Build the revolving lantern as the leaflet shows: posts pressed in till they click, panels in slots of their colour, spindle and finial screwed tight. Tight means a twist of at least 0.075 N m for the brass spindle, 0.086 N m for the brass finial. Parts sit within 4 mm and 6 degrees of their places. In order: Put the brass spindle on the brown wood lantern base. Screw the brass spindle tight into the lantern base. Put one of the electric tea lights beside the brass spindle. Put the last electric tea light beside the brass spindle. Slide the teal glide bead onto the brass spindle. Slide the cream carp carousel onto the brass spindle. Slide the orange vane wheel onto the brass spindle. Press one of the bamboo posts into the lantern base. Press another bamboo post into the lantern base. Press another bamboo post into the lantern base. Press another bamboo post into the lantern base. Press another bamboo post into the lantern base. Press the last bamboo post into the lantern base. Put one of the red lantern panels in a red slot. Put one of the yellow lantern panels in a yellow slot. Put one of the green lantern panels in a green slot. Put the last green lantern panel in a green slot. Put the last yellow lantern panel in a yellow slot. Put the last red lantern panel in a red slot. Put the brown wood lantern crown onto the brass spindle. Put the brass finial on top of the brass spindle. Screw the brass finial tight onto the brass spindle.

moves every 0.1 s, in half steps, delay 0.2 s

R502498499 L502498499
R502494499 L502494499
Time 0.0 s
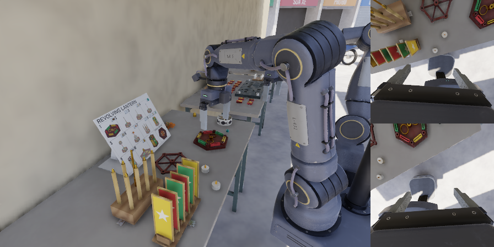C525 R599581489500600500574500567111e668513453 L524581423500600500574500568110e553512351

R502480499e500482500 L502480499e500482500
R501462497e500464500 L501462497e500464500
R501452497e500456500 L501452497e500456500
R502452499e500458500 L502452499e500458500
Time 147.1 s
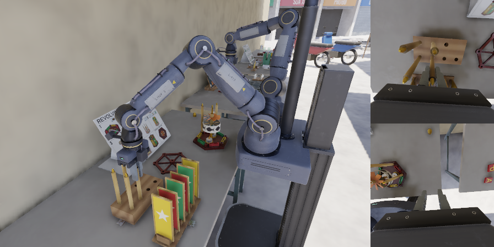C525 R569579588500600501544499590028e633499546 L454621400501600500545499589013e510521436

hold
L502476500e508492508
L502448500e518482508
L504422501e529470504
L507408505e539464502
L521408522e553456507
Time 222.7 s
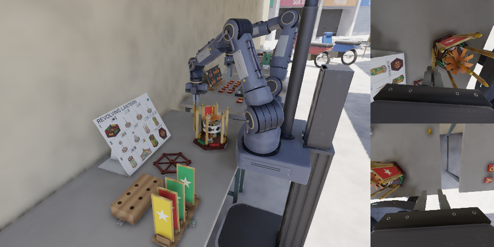C525 R569579588500600500544500590028e633499546 L515608531500600500591500459004e550508474

hold
hold
L499498496
hold
hold
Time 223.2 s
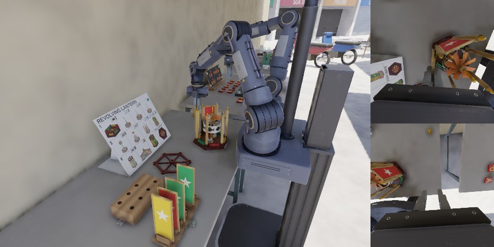C525 R569579588500600500544500590028e633499546 L515610532500600500591500458004e550509476

hold
L499498496
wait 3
L512502491
L522504489
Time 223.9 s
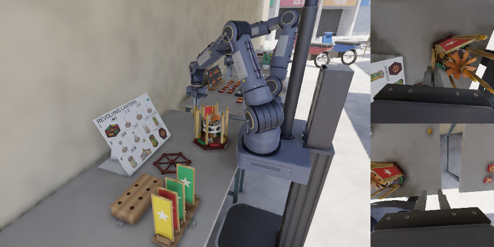C525 R569579588500600500544500590028e633499546 L515610532500600500591500458004e550509476

L521508491
L515510493
L507508494
hold
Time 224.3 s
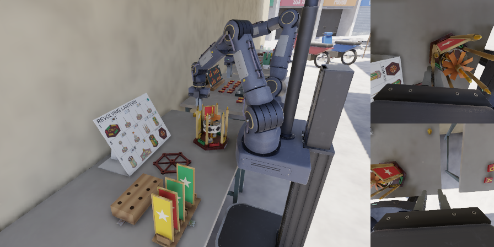C525 R569579588500600500544500590028e633499546 L518612530500600500591500458004e551508475

hold
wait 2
L502500498
L502504498
L502508498
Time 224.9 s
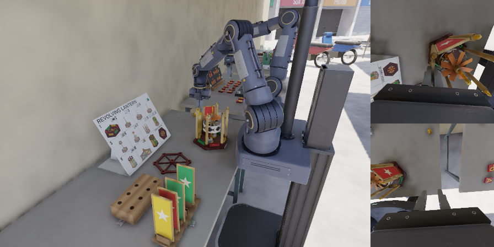C525 R569579588500600500544500590028e633499546 L519613530500600500591500458004e551508475

L502508498
L501508496
L501510496
L500510498
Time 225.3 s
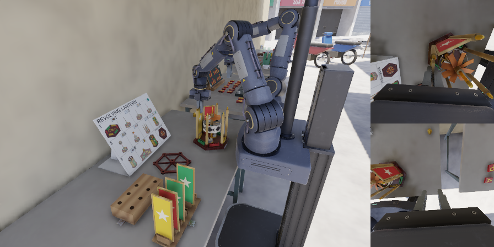C525 R569579588500600500544500590028e633499546 L519615530500600500591500458004e551509476

L500510498
L502508498500498500500
L502504498500494500500
L502502498500492500500
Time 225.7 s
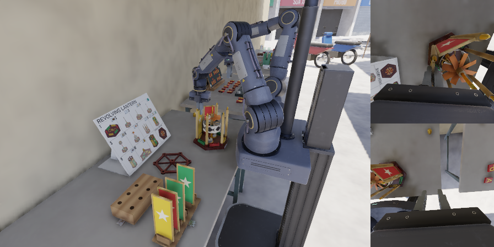C525 R569579588500600500544500590028e633499546 L518617530500600500591500458004e550510477

hold
hold
L502498498500500500500
hold
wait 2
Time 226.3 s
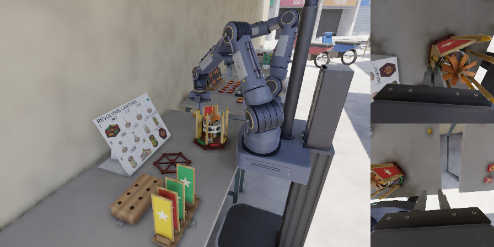C525 R569579588500600500544500590028e633499546 L519617530500600500592500461004e551510477

L502498498500500500515
hold
hold
hold
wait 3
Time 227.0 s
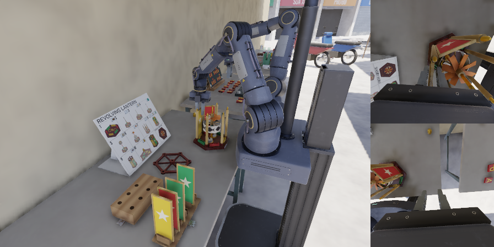C525 R569579588500600500544500590028e633499546 L519617530500600500592500460019e551510477

hold
hold
L501480496500498500500
L501456496
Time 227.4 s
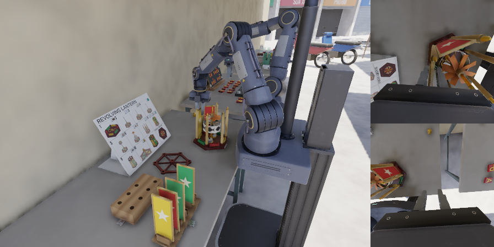C525 R569579588500600500544500590028e633499546 L519617530500600500592500461019e551510477

L501430496
L500416490500498500500
L496416472502490500500
L492428446500482500500
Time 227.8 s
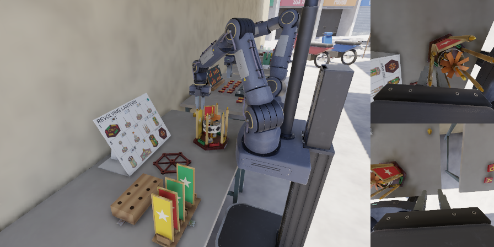C525 R569579588500600500544500590028e633499546 L518603529500600500592500462019e553505471

L489454421500474500500
L487480405500468500500e514474433
L486494399500464500500e513480436
L484500399500464500500e508484435
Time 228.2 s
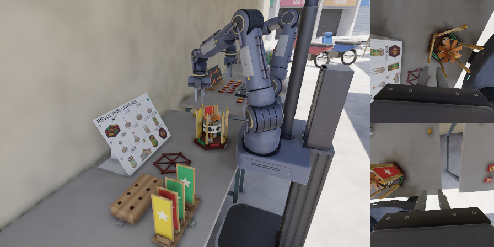C525 R569579588500600500544500590028e633499546 L516593514500600501598500480019e555499456

L483502395500464500500
L485506395498464500500
L485508397498466500500
L487510396500466500500
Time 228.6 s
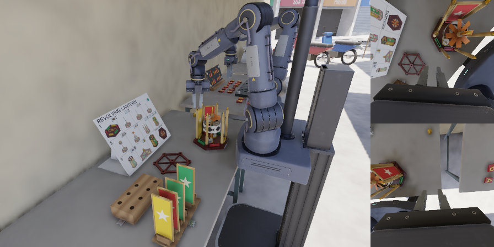C525 R569579588500600500544500590028e632499546 L512594492500600501600500507019e557496441

L488514398500466500500
L488518398498466500500
L488518398498466500500
L488518400500466500500
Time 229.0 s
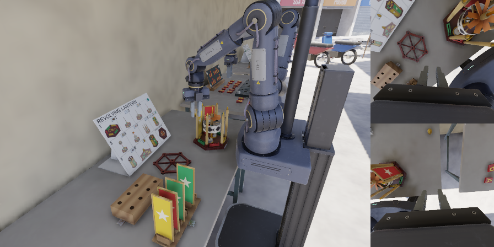C525 R569579588500600500544500590028e632499546 L509597470500600501595500533019e557496424

L488520400500466500500
L485518397498466500500
L485516397498466500500
L486514401498468500500
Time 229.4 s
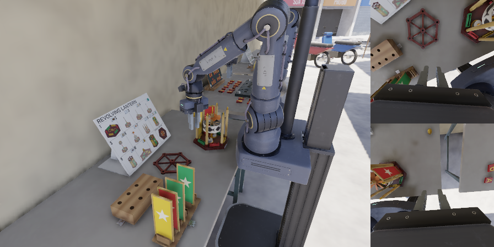C525 R569579588500600500544500590028e632499546 L506601448500600501583500556019e558499409

L486514399498468500500e512516454
L484512401500468500500e513512464
L484512401500470500500e510508481
L484512397498468500500e505502497
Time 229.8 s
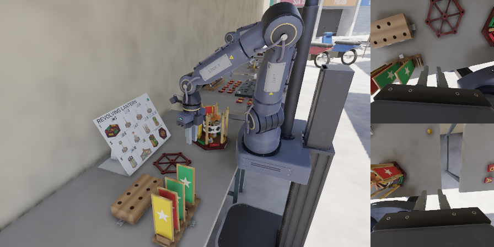C525 R569579588500600500544500590028e632499546 L502605427500600501567499574019e561502399

L485510405498470500500e496496511
L483508416498474500500e491496514
L488506435498480500500e491504498
L492504455498486500500e496508482
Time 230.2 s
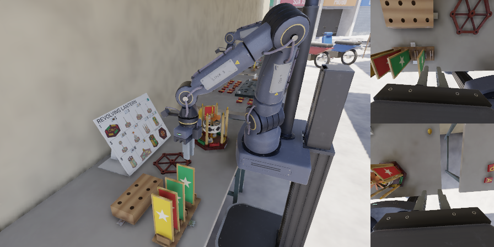C525 R569579588500600500544500590028e632499546 L499607406500600501549499587019e561502399

L499502476498492500500e497504488
L500500492e500500498
L500498500500500500500e498500502
Le498500502
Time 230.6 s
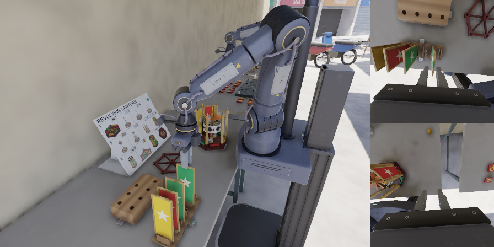C525 R569579588500600501544499590028e632499546 L498608400500600500542500591019e561503397

hold
L502502500
L498510502
L495522505498502500500
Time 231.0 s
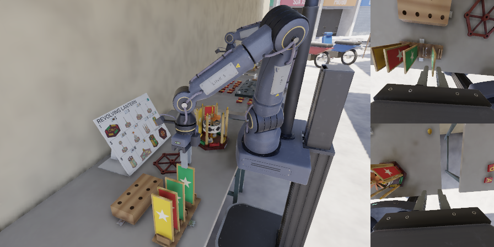C525 R569579588500600501544499590028e632499546 L497608400500600500543500590019e560503397

L495534503
L498540500
L500536500500500502500
L500526502
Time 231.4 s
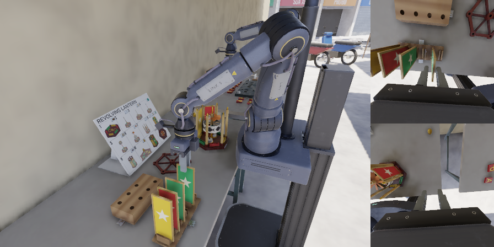C525 R569579588500600501544500590028e632499546 L496615400500600500543500590019e557509388

L502514502
hold
hold
hold
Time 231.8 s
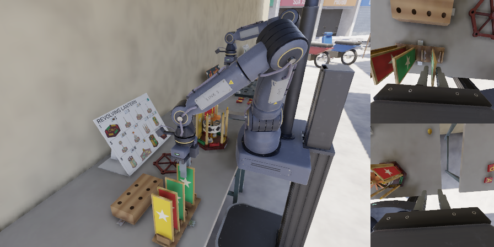C525 R569579588500600501544499590028e632499546 L496619401500600500543500590019e555511385

hold
L502498502
hold
L502500502
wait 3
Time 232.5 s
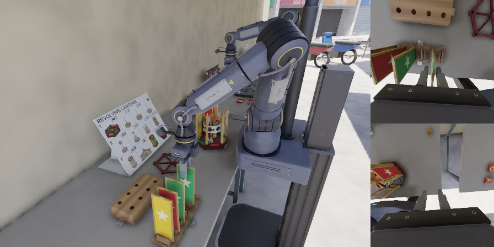C525 R569579588500600501544499590028e632499546 L496619401500600500543500590019e556511385

L502498500500500500481
hold
hold
hold
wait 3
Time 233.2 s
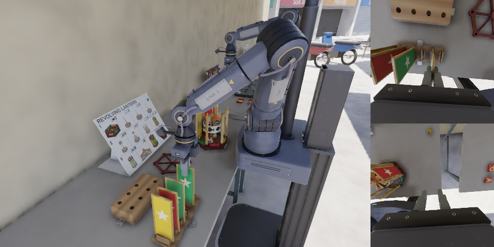C525 R569579588500600501544499590028e632499546 L496619401500600500543500590004e556511385

hold
L502476500
L502454502
L505454511500502500500
L508466519e510466557
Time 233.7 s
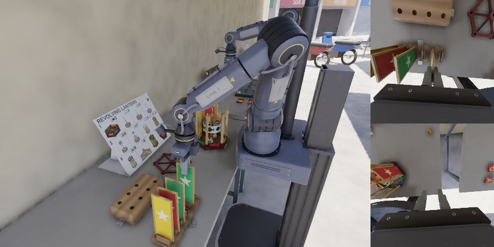C525 R569579588500600501544499590028e632499546 L496614401499600500543500590004e558508389

L511470520500502500500e511468559
L511472522502502500500e516482535
L517470531502504498500e528502488
L526460554502508500500e543524443
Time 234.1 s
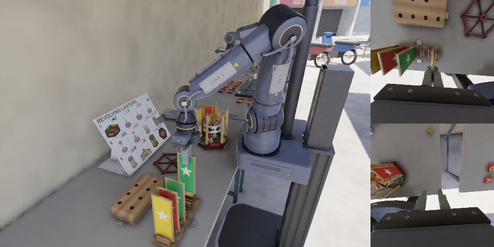C525 R569579588500600501544499590028e632499546 L498607405500600500545500589004e561502400

L533450575500510500500e544530437
L537444584500510500500e529526455
L538446588500510500500e512516471
L538448590502510500500e500508484
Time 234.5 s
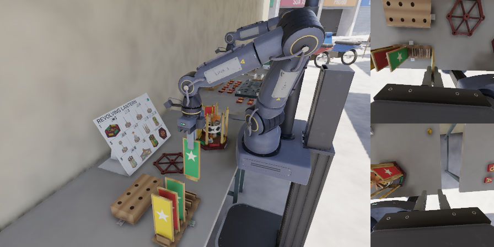C525 R569579588500600501544499590028e632499546 L504597420499600500550501586004e569507389

L539450594502510500500e489504496
L539454594502510498500e481498508
L539458594502510498500e475490518
L539458596502510500500
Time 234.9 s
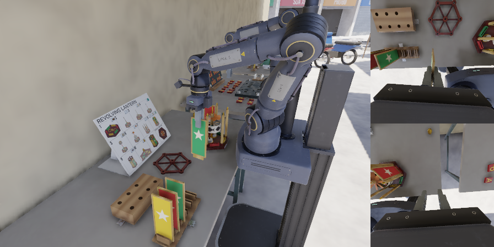C525 R569579588500600501544499590028e632499546 L511588436499600500556501583004e569509386

L539462596500508500500
L540466598500508500500
L540468598502508500500
L540470600502506498500
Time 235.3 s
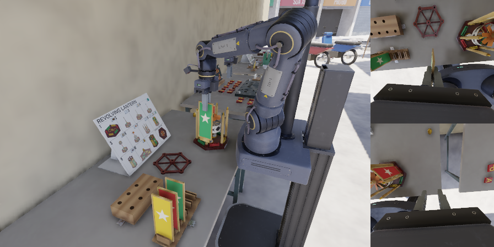C525 R569579588500600501544499590028e632499546 L521578459499600499561501579004e562504395

L540472598502506498500
L540472600502506500500
L542472597502506500500
L542474597502508500500
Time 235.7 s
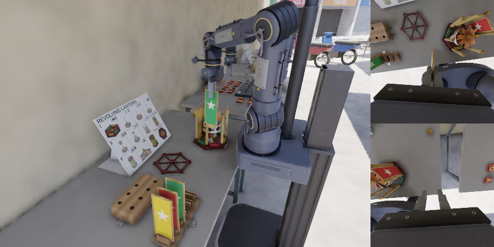C525 R569579588500600501544499590028e632499546 L529572480500600499565501576004e558499410

L540474598502508500500
L539472596502506500500
L539472596502506500500e508494584
L542474597502506500500
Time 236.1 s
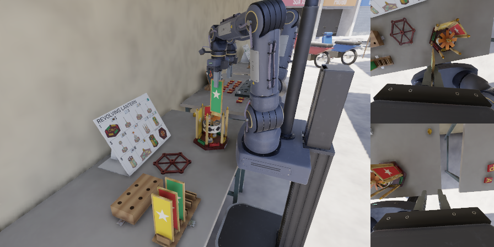C525 R569579588500600501544499590028e632499546 L538566502500600500569500573004e557496427

L541480595502508502500
L543494593500514502500
L546512588500520500500
L543542575502522500500
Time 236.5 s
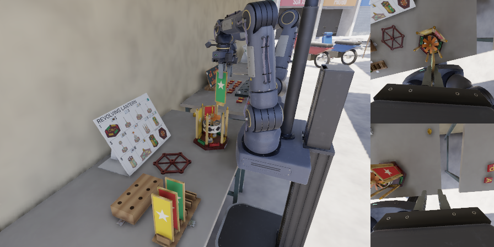C525 R569579588500600501544499590028e633499546 L547563523499600500574501568004e560496446

L532570552502518500500
L518592525502510500500
L503602503
L499604494
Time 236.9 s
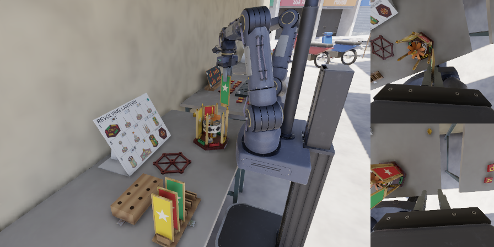C525 R569579588500600500544500590028e633499546 L554577536500600500582500558004e561499460

L501606494
L501600496
L500586498e502516538
L499564496
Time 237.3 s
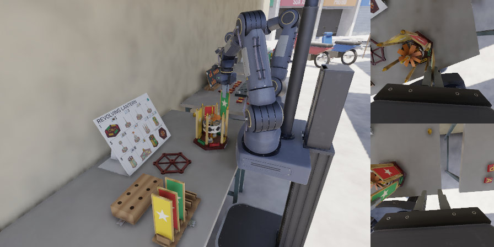C525 R569579588500600500544500590028e633499546 L554600536500600500582500558004e559503467

L501546496
L501522496
hold
hold
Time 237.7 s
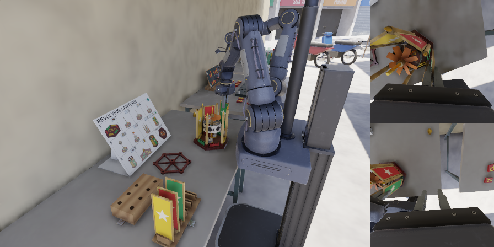C525 R569579588500600500544500590028e633499546 L554610536500600500582500558004e560505472

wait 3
L501498496
hold
hold
L490502490
L480504484
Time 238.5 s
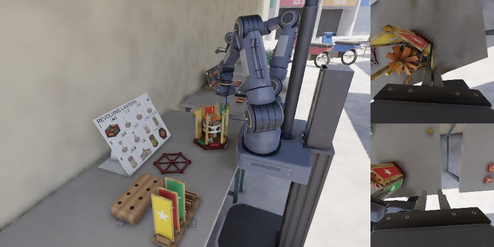C525 R569579588500600500544500590028e633499546 L554610535500600500582500558004e560505472

L482508485
L489512488
L496508493
L499502496
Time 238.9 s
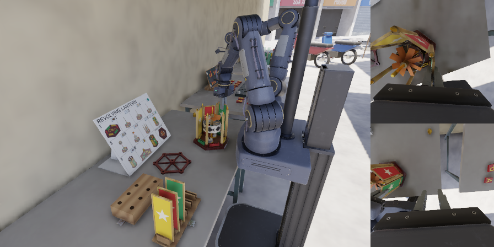C525 R569579588500600500544500590028e632499546 L551612533500600500582500558004e558505472

hold
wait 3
L502500498
L502504498
L502510498
